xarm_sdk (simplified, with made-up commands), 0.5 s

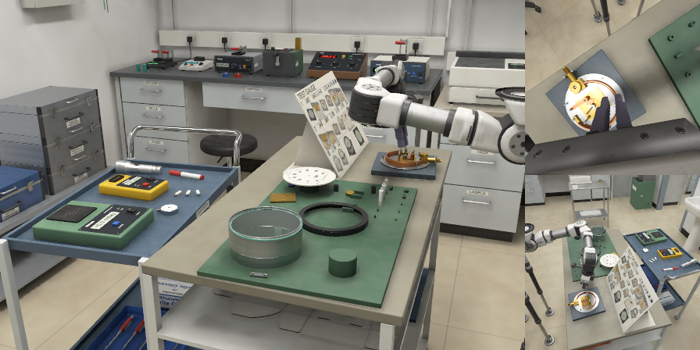R 547 -345 104, -22 7 -97, 34 94 0, 11. Base. Camera 341 1399 632, 34 -87 -35, -93 -36 -2
arm.set_servo_cartesian([546.9, -344.7, 104.5, -179.8, -13.4, 160.3])
arm.set_gripper_position(87)
base.move(0.0, 0.0, 0.0)

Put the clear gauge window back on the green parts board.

arm.set_servo_cartesian([639.6, -223.3, 103.8, -195.6, -34.1, 219.2])
